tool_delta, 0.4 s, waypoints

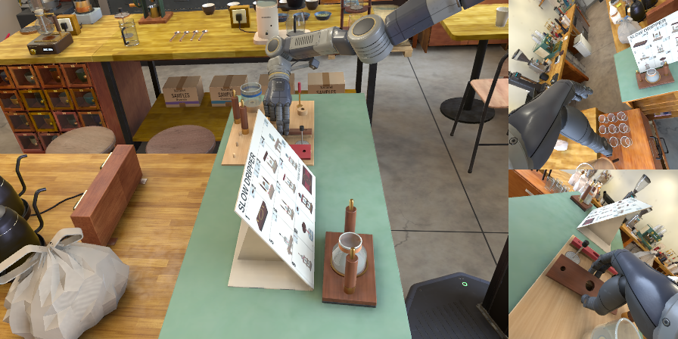R 34 658 1079, -3 97 -25, -11 -25 -96, 40, tips 15 20 124, 23 74 125, 6 74 125, -10 41 57, -22 42 51. L 383 264 394, 0 100 0, 97 0 24, 96, tips 15 12 123, 21 -106 124, 4 -106 125, -13 -107 122, -28 -104 102. Base. Camera 1613, -5 60 80, 100 8 0

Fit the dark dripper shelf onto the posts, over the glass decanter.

R501508481499501501479t503533490i499483496m499484495r500502499l500500499 L501499500 B500500500
